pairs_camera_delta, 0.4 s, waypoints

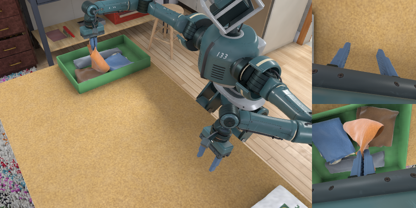R -320 -292 1509, -4 75 66, -82 35 -45, 3. L 179 202 1037, -24 79 57, -51 -60 62, 60. Base. Camera 999, 1 -73 -69

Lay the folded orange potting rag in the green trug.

R: position x=-54 y=+80 z=+21 rotation rx=+3.5 ry=+3.4 rz=-3.3 grip=-3 | L: position x=+0 y=+0 z=+0 | base forward=+0 left=+0 turn_left=+0.0
